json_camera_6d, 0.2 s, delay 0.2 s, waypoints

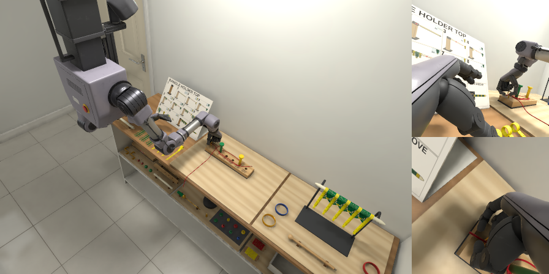R 28 46 1642, -26 86 43, 50 -26 82, 7, tips 16 31 108, 22 62 110, 5 43 72, -11 40 66, -27 38 60. L -287 -75 1671, 70 70 -14, -71 69 -10, 96, tips 15 12 123, 26 -105 124, 5 -106 125, -16 -106 122, -40 -102 103. Base. Camera 2012, 7 -72 -69
{"right": {"position": [0.028, 0.046, 1.642], "rotation": [-0.824, -0.432, 0.366, 0.503, -0.262, 0.824], "gripper": 0.007, "thumb": [0.016, 0.031, 0.108], "index": [0.022, 0.062, 0.110], "middle": [0.005, 0.043, 0.072], "ring": [-0.011, 0.040, 0.066], "little": [-0.027, 0.038, 0.060]}, "left": {"position": [-0.287, -0.075, 1.671], "rotation": [-0.022, -0.171, -0.985, -0.713, 0.693, -0.105], "gripper": 0.096, "thumb": [0.015, 0.012, 0.123], "index": [0.026, -0.105, 0.124], "middle": [0.005, -0.106, 0.125], "ring": [-0.016, -0.106, 0.122], "little": [-0.040, -0.102, 0.103]}, "base": [0.000, 0.000, 0.000]}

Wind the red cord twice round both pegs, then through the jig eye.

{"right": {"position": [0.026, 0.048, 1.641], "rotation": [-0.820, -0.435, 0.372, 0.510, -0.260, 0.820], "gripper": 0.000, "thumb": [0.016, 0.034, 0.109], "index": [0.022, 0.054, 0.110], "middle": [0.005, 0.043, 0.075], "ring": [-0.011, 0.040, 0.066], "little": [-0.027, 0.038, 0.059]}, "left": {"position": [-0.287, -0.075, 1.670], "rotation": [-0.024, -0.177, -0.984, -0.714, 0.692, -0.107], "gripper": 0.096, "thumb": [0.015, 0.012, 0.123], "index": [0.026, -0.105, 0.124], "middle": [0.005, -0.106, 0.125], "ring": [-0.016, -0.106, 0.122], "little": [-0.040, -0.102, 0.103]}, "base": [0.000, -0.001, 0.000]}
